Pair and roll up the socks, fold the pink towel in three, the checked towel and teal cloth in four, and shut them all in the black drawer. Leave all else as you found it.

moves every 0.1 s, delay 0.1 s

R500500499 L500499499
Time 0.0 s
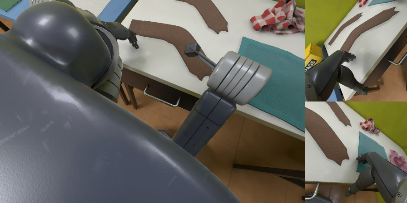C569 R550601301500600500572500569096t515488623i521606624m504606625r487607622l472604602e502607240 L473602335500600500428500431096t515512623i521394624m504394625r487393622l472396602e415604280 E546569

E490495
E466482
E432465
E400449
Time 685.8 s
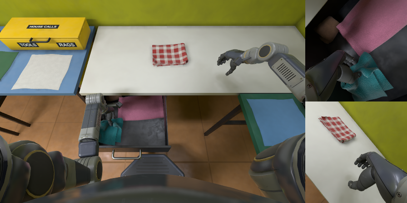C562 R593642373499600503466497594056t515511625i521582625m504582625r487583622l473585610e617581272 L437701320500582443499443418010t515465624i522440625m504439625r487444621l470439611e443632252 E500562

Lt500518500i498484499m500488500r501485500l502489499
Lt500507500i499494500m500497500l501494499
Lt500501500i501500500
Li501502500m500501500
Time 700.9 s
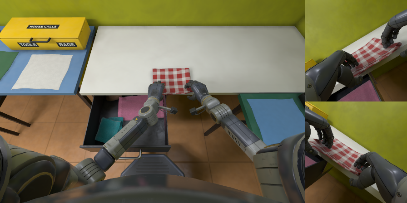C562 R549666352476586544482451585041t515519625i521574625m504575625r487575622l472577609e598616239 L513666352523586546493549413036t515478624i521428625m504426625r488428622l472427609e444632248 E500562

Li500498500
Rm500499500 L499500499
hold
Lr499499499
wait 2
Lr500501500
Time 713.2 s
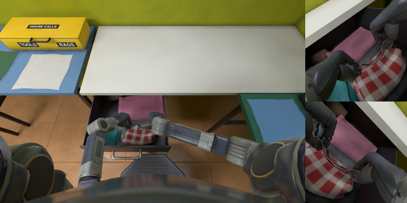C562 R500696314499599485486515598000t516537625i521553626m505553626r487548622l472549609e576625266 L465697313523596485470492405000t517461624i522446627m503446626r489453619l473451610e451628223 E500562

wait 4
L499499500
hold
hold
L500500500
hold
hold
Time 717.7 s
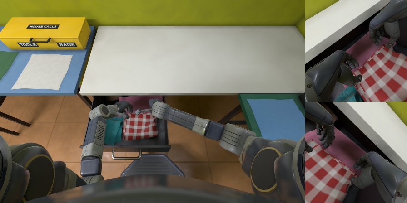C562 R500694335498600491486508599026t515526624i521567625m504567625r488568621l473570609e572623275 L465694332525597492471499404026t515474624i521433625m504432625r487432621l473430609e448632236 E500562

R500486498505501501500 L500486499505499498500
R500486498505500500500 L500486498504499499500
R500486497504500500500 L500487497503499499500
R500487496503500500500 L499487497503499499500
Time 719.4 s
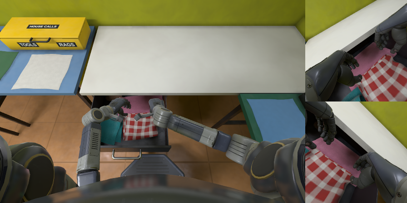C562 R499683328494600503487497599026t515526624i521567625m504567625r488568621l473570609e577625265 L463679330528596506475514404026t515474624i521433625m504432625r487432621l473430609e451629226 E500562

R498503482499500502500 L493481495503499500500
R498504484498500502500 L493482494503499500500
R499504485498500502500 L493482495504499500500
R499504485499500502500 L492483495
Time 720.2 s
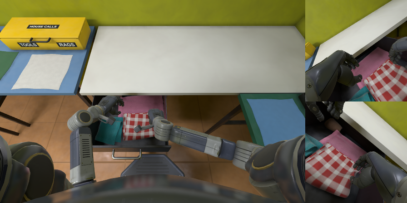C562 R498687315490599500487498599026t515526624i521567625m504567625r488568621l473570609e580625262 L456663326528595513477520405026t515474624i521433625m504432625r487432621l473430609e453628221 E500562

R498508488 L489483494
R499509490 L488484494
R500510491 L487485494
R500511493 L487487494
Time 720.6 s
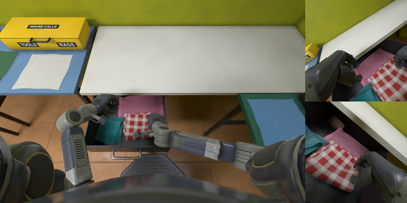C562 R497690311490599500487498599026t515526624i521567625m504567625r488568621l473570609e580625262 L452657324528595513477520405026t515474624i521433625m504432625r487432621l473430609e454628222 E500562

R500512495 L486489495
R500515497 L485490495
R500517498 L485491494
R500517499 L485494495
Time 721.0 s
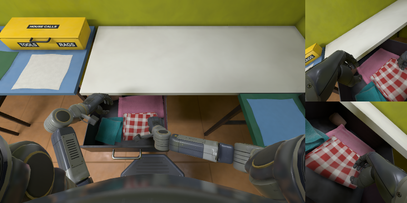C562 R497697309490599500487499599026t515526624i521567625m504567625r488568621l473570609e579626261 L445652322528595513477520405026t515474624i521433625m504432625r487432621l473430609e455629225 E500562

R500515499 L486495496
R500512499 L490496497
R501508499 L494498497
R500504499 L497499498
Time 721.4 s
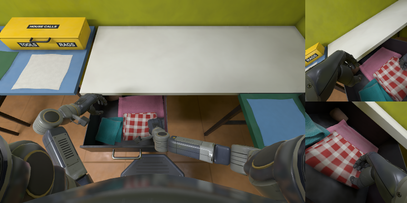C562 R497703309490599500487499599026t515526624i521567625m504567625r488568621l473570609e577627260 L440650321528595513477520405026t515474624i521433625m504432625r487432621l473430609e455630228 E500562

R500501499
hold
hold
R500494499
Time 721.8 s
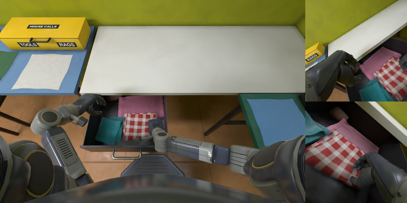C562 R497704309490599500487498599026t515526624i521567625m504567625r488568621l473570609e577627260 L439650320528595513477520405026t515474624i521433625m504432625r487432621l473430609e455630228 E500562

R500487499
R500478500
R501472500
R501469499
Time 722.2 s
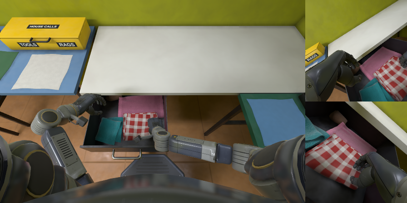C562 R497695309490599500487498599026t515526624i521567625m504567625r488568621l473570609e580625262 L439650320528595513477520405026t515474624i521433625m504432625r487432621l473430609e455630228 E500562

R502469499501499500500
R503469500501498500500
R504469500502498500500
R505468500503497500500
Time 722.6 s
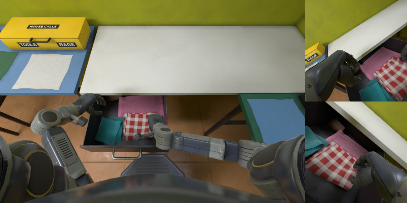C562 R498682309490599502485496599026t515526624i521567625m504567625r488568621l473570609e584622264 L439650320528595513477520405026t515474624i521433625m504432625r487432621l473430609e455630228 E500562

R506469500502497501500
R508471500502497501500
R509473500502498500500
R512475501503498501500
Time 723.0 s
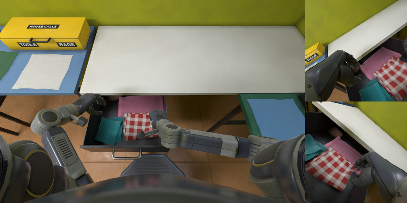C562 R501669309489599505481493598026t515526624i521567625m504567625r488568621l473570609e590618267 L439650320528595513477520405026t515474624i521433625m504432625r487432621l473430609e455630228 E500562

R515476502503497502500
R519478501502497502500
R523480502502497502500
R524483502502498502500
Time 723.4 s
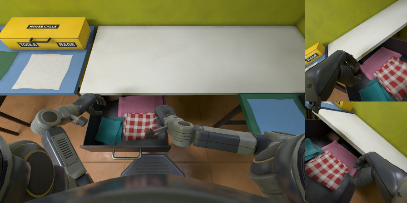C562 R508660310486599508477489597026t515526624i521567625m504567625r488568621l473570609e598612268 L439650320528595513477520405026t515474624i521433625m504432625r487432621l473430609e455630228 E500562

R522486501502498501500
R516490501
R510494500501499501500
R505497500
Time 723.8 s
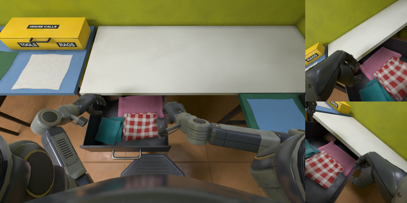C562 R516655311483598510475486596026t515526624i521567625m504567625r488568621l473570609e609601265 L439650320528595513477520405026t515474624i521433625m504432625r487432621l473430609e454630228 E500562

hold
hold
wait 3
R499500500
hold
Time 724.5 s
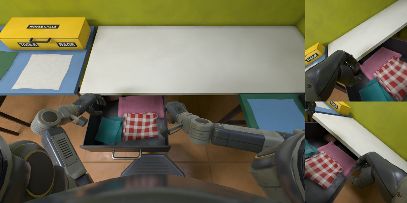C562 R517654311483598510475486596026t515526624i521567625m504567625r488568621l473570609e610601265 L439650320528595513477520405026t515474624i521433625m504432625r487432621l473430609e454630228 E500562

hold
hold
B497500500
B486500500
B472500500
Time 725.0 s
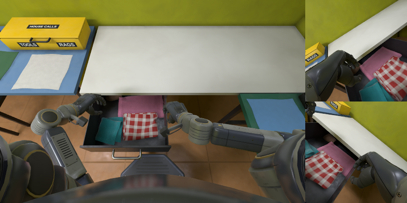C562 R517655311483598510475486596026t515526624i521567625m504567625r488568621l473570609e609601263 L439650320528595513477520405026t515474624i521433625m504432625r487432621l473430609e454630226 E500562

B458500499
B448500499
B442500500
B442500500
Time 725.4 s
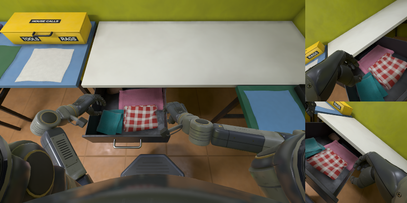C562 R517654311483598510475486596026t515526624i521567625m504567625r488568621l473570609e610601261 L439649319528595513477520405026t515474624i521433625m504432625r487432621l473430609e455629224 E500562

B445500499
B452500499
B462500500
B475500500
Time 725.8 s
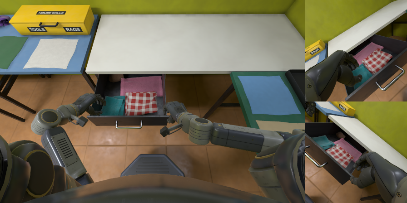C562 R517654312483598510475485596026t515526624i521567625m504567625r488568621l473570609e609601265 L439650321528595513477520405026t515474624i521433625m504432625r487432621l473430609e454630227 E500562

B489500500
hold
hold
L505501496499499501500t500495500i500504500m500505500r500504500l500505500 B499500500
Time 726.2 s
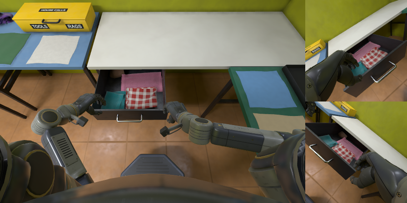C562 R517654312483598511475485596026t515526624i521567625m504567625r488568621l473570609e609601266 L439650321528595513477520405026t515474624i521433625m504432625r487432621l473430609e454630229 E500562

L510501486499499502500
L516504477498498504500t500495500i500504500m500505500r500504500l500506500
L521508475497497506500t500495500i500504500m500505500r500505500l500505500
L523511479496497506500t500495500i500504500m500504500
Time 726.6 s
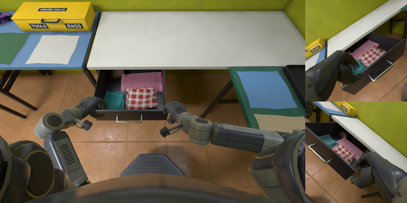C562 R517654312483598510475486596026t515526624i521567625m504567625r488568621l473570609e610601265 L444651314523597511479516404016t515469624i521437625m504438625r487436621l472436610e457625216 E500562

L523513482496497505500t500497499i500501500m500501500r500504500
L522517484497496506500t501488496i500506498m500503499
L521520485497496506500t500496499i500502500m500501500
L522523486497497506500t501491498i500505499m500503499
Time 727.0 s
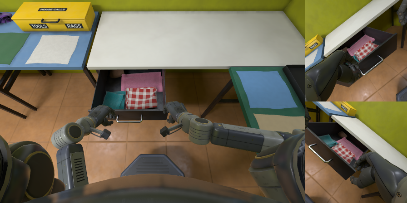C562 R517655312483598510475486596026t515526624i521567625m504567625r488568621l473570609e609601265 L453657307515599507482510402006t515462623i521441625m504441625r487441621l472439610e459619205 E500562

L522526488497497506500t501488496i500506498m500504499
L520529491497496506500t499506502i500499501m500499501
L518530493497496506500i500497501m500498501
L516530495497497505500e504499500
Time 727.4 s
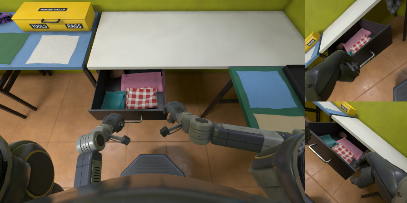C562 R517654312483598510475486596026t515526624i521567625m504567625r488568621l473570609e609601265 L463670302504600502487503401000t515458623i521443625m504443625r487441621l472439610e464612198 E500562

L513530497498497503500t500504501e496503503
L510531499499497502500e495505505
L509532500500498501500e500505507
L507533501500498500500
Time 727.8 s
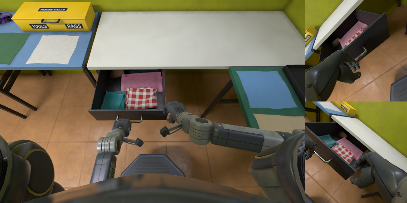C562 R517655312483598510475486596026t515526624i521567625m504567625r488568621l473570609e609601265 L468684301500600499492499400007t515464624i521442625m504442625r487441621l472439610e463614200 E500562

L505533501500497499500
L502529504e498509511
L500523506e495510511
L499516506e497508510
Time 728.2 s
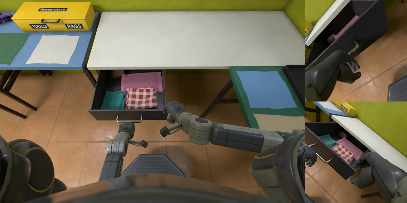C562 R517655312483598510475486596026t515526624i521567625m504567625r488568621l473570609e609601265 L470698302500600499495499400008t515465624i521442625m504442625r487441621l472439610e463618205 E500562

L499510505e499505508
L499505503e499503504
Le500501501
hold
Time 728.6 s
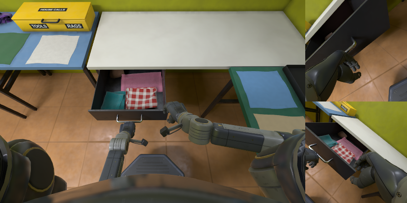C562 R517655312483598510475486596026t515526624i521567625m504567625r488568621l473570609e609601265 L470702304500600499495499400007t515465624i521442625m504442625r487441621l472439610e463619207 E500562

hold
hold
Lm500499500
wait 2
L500499502
L500499503
L500499505
L499499507m500497501
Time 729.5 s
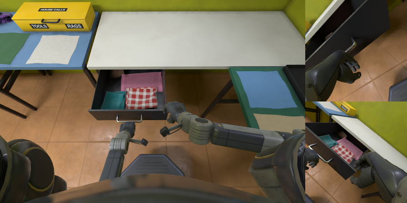C562 R517654312483598510475486596026t515526624i521567625m504567625r488568621l473570609e609601266 L470702305501600500495500400006t515465624i521442625m504444624r487441621l472439610e463620208 E500562

L499499509
L499499511m500495501
L499499513m500494501
L499499515
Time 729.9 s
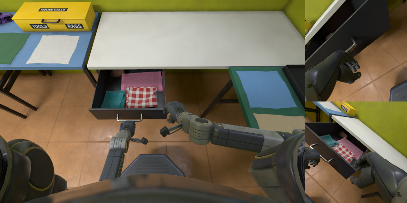C562 R517654312483598510475486596026t515526624i521567625m504567625r488568621l473570609e609601266 L470702307501600500495500400006t515465624i521442625m504445624r487441621l472439610e463620209 E500562

L499499516m500493502
L499499516m500493502
L499499517m500493502
L499499518
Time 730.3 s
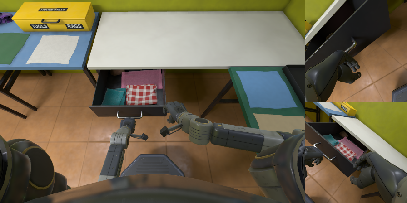C562 R517654312483598510475486596026t515526624i521567625m504567625r488568621l473570609e609601266 L470702312501600501495501400007t515465624i521442625m504442625r487441621l472439610e462623214 E500562

L499499520m500494502
L499499521m500494502
L499499521
L499499521
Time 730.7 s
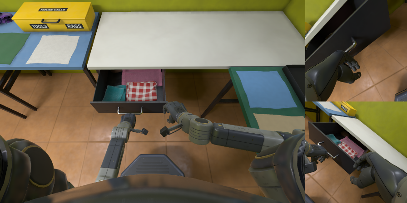C562 R517654312483598510475486596026t515526624i521567625m504567625r488568621l473570609e609601266 L470702319501600501495501400008t515465624i521442625m504441626r487441621l472439610e459626220 E500562

L499499520
L499499520
L499499521m500495500
L499498521
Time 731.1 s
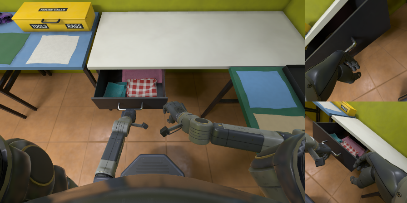C562 R517654312483598510475486596026t515526624i521567625m504567625r488568621l473570609e609601266 L470702325501600501495501400008t515465624i521442625m504441626r487441621l472439610e457628224 E500562

L499498521
L499498521
L499498521
L499498520m499495501
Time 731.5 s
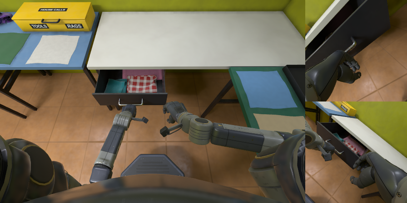C562 R517654312483598510475486596026t515526624i521567625m504567625r488568621l473570609e609601266 L470702333501600500495500400008t515465624i521442625m504441625r487441621l472439610e451631233 E500562

L499499520
L499499521499500501500
L499498521m500496502
L499498521
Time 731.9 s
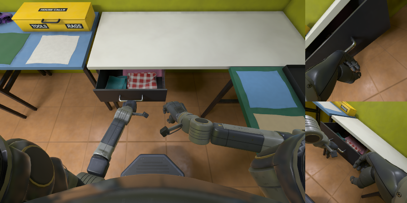C562 R517654312483598510475486596026t515526624i521567625m504567625r488568621l473570609e609601266 L470702340500600501495501400008t515465624i521442625m504441625r487441621l472439610e445632241 E500562

L499498521
L499498520
L499498520
L499498520m500496500
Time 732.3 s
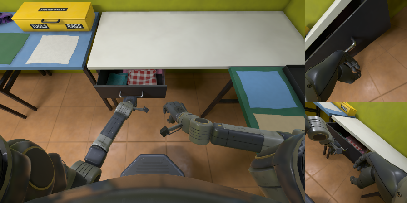C562 R517654312483598510475486596026t515526624i521567625m504567625r488568621l473570609e609601266 L470702347500600501496501400008t515465624i521442625m504441626r487441621l472439610e441632250 E500562

L499498521
L499498521
L499498521
L499498520
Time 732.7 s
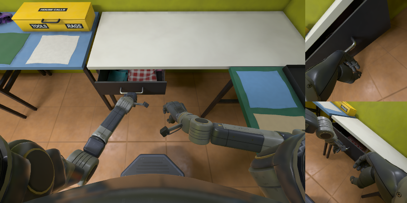C562 R517654312483598510475486596026t515526624i521567625m504567625r488568621l473570609e609601265 L470702354500600501495501400007t515465624i521442625m504442625r487441621l472439610e438631258 E500562

L499498520
L499498521
L499498521
L499498520m500495502
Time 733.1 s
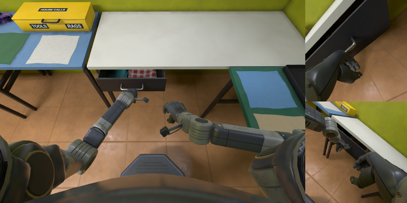C562 R517654312483598510475486596026t515526624i521567625m504567625r488568621l473570609e609601265 L470702361500600501495501400008t515465624i521442625m504442625r487441621l472439610e436629267 E500562

L499499519e495491526
L499498518m500495501
L499498517
L499498516
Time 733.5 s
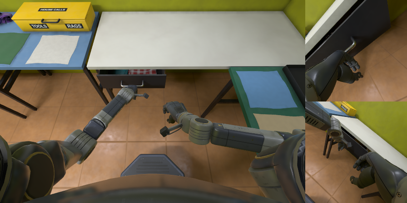C562 R517654312483598510475486596026t515526624i521567625m504567625r488568621l473570609e609601265 L470702366500600501495501400008t515465624i521442625m504442625r487441621l472439610e435627272 E500562

L499498513
L499498511
L499498510
L499498509
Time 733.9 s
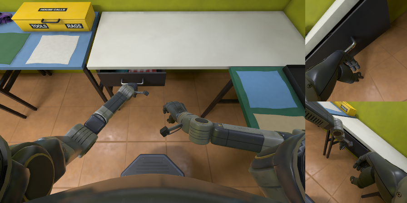C562 R517654312483598510475486596026t515526624i521567625m504567625r488568621l473570609e609601265 L470702371500600501495501400008t515465624i521442625m504441625r487441621l472439610e436625278 E500562

hold
hold
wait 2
L499498505
L499498506
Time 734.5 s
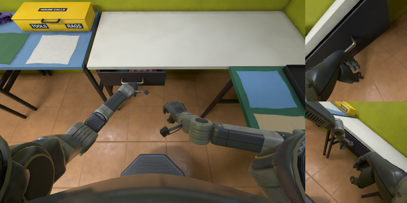C562 R517654312483598510475486596026t515526624i521567625m504567625r488568621l473570609e609601265 L470702371500600501495501400008t515465624i521442625m504441625r487441621l472439610e436624279 E500562

L499498508
L499497509
L499497510
L499498510m499496501
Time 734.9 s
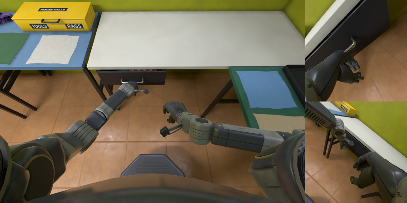C562 R517654312483598510475486596026t515526624i521567625m504567625r488568621l473570609e609601265 L470702373500600501495501400008t515465624i521442625m504441625r487441621l472439610e436623281 E500562

L499498510
L499497509
L499497509m500497501
L499497509
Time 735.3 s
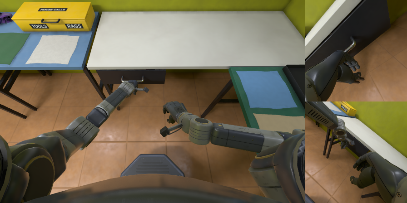C562 R517654312483598510475486596026t515526624i521567625m504567625r488568621l473570609e609601265 L470702375499600501495501400008t515465624i521442625m504441625r487441621l472439610e437622283 E500562

L499497508
L499498507
L499498507
L499498506
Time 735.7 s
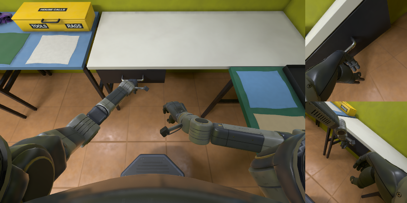C562 R517654312483598510475486596026t515526624i521567625m504567625r488568621l473570609e609601265 L470702377500600501495501400008t515465624i521442625m504442625r487441621l472439610e438621285 E500562

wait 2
L499497505m499494501
Lm499494502
hold
Lm500493502
